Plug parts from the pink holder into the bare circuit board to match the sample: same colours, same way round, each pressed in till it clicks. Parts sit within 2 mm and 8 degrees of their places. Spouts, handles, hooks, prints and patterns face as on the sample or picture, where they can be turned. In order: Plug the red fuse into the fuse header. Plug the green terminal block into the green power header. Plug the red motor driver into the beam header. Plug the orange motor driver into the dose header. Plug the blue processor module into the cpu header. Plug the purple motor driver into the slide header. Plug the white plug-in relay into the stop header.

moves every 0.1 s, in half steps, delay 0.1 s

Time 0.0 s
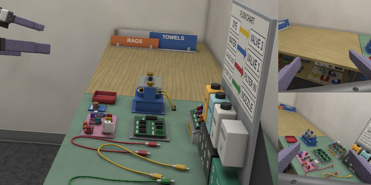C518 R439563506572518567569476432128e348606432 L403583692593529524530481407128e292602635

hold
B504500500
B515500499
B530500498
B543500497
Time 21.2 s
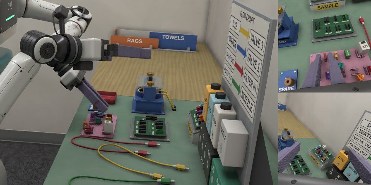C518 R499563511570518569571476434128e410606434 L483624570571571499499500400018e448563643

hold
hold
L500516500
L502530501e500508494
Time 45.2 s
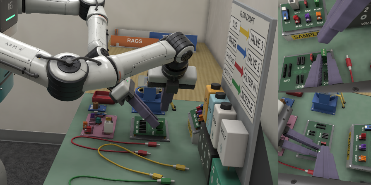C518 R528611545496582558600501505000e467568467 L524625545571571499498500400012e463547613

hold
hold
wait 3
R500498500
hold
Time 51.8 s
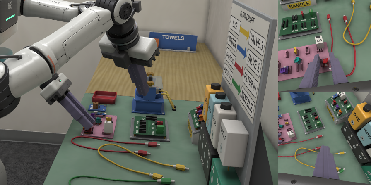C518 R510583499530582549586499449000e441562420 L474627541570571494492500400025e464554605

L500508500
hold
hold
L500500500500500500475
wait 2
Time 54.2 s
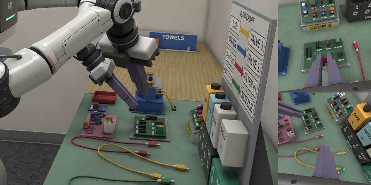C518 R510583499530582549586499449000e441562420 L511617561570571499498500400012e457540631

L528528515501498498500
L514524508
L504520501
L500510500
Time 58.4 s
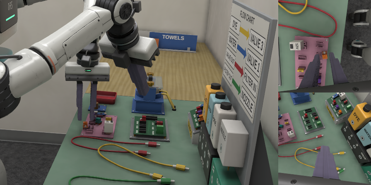C518 R510583499530582549586499449000e441562420 L468626549500600500402500480025e460526617

hold
hold
L503508499
L504518500
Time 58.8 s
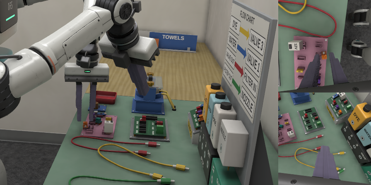C518 R510583499530582549586499449000e441562420 L468626549500600500402500480025e460526617

L503518499
L500514500
L500510500
L500508500
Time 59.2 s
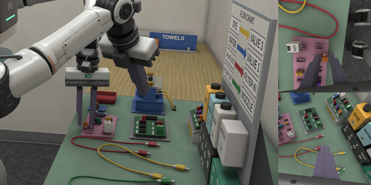C518 R510583499530582549586499449000e441562420 L469630549500600500402500480025e461528616

hold
hold
L500500500500500500475
hold
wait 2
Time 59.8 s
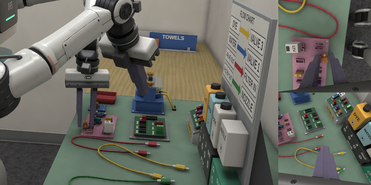C518 R510583499530582549586499449000e441562420 L469630549500600500402500480017e461529616

hold
hold
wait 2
L500486500e497484497
L503472499500504500500e495478502
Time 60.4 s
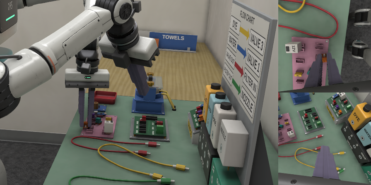C518 R510583499530582549586499449000e441562420 L469629549500600500402500480012e460527616

L514458497500522500500
L530452499500544500500
L553458497500568500500
L571470494502586501500
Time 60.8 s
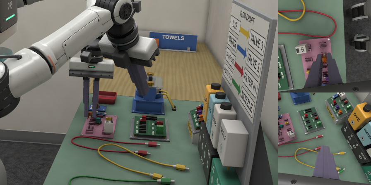C518 R510583499530582549586499449000e441562420 L477619548500600499402500520012e460525617

L580484493502596501500
L583492492500598500500
L586502493498598499500
L586508493499596497500
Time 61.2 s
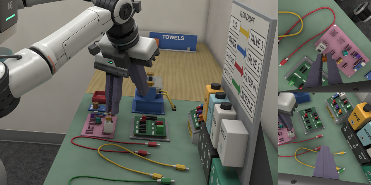C518 R510583499530582549586499449000e441562420 L493618547498600500433499574012e462532612

L582514494499594497500
L576518493501588498500
L560522494501568498500
L543522495499548497500
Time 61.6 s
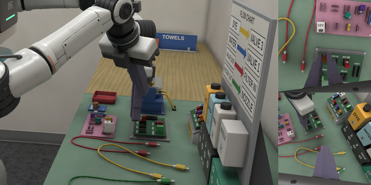C518 R510583499530582549586499449000e441562420 L509621545498600500489499599012e464540603

L525518497499528497500
L513516499501512498500
hold
hold
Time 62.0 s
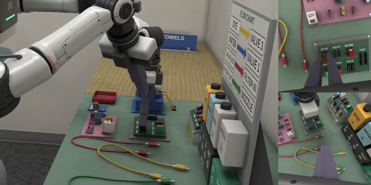C518 R510583499530582549586499449000e441562420 L513625545499600501502499600012e464543600

L500500500
hold
L500502500
L499504502498500499500
L499508502499498497500
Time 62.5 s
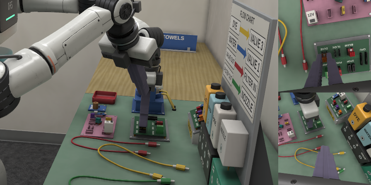C518 R510583499530582549586499449000e441562420 L513625545500600500502500600012e464543600

L499510502
L499512502500500500500
L499516502
L499518502
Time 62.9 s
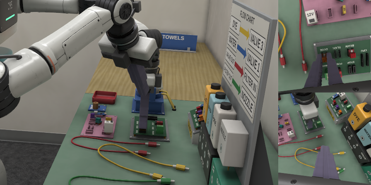C518 R510583499530582549586499449000e441562420 L513627545501600499502501600012e464544601

hold
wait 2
L499506502500500500500
L500502500500500500513
L500500500
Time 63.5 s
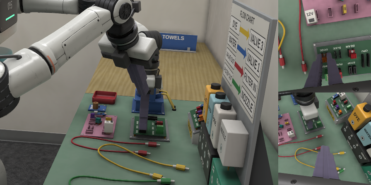C518 R510583499530582549586499449000e441562420 L513628545501600499501501600012e464544601

hold
hold
hold
hold
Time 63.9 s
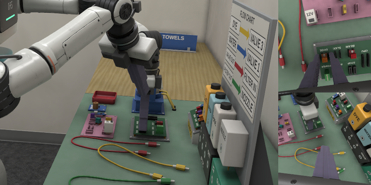C518 R510583499530582549586499449000e441562420 L513628545501600499501501600025e464544601

L500498500
L499486502
L493472506e497472514
L473472524e497470542
L451480543500498500500e491472572
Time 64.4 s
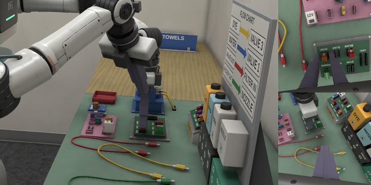C518 R510584499530582549586499449000e441562420 L512624546501600500501500600025e464540605

L437488557e483470586
L429496565499498502500
L427498566
L424502567501498503500
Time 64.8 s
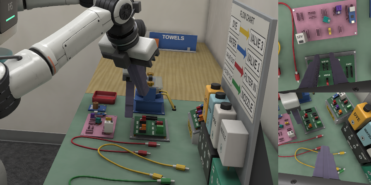C518 R510583499530582549586499449000e442562420 L498622559501600499500501600025e459534625

L424508567
L430512563501498503500
L441516552
L454518540
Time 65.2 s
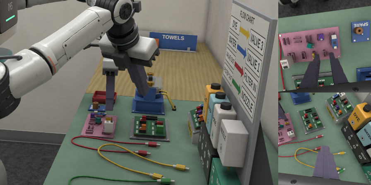C518 R510583499530582549586499449000e441562420 L480624574501600499499501600025e451534640

L470520527
L483520515
L493514506
hold
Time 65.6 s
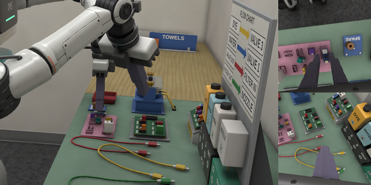C518 R510583499530582549586499449000e441562420 L476627578500600499499501600025e449535644

L500500500
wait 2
L501502503500498500500
L503506503502496501500
L502512501
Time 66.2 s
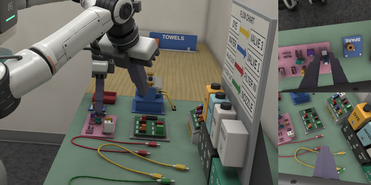C518 R510583499530582549586499449000e442562420 L476628578500600500497500600025e449535644

L500512500
L500510500
L500506500
L500504500
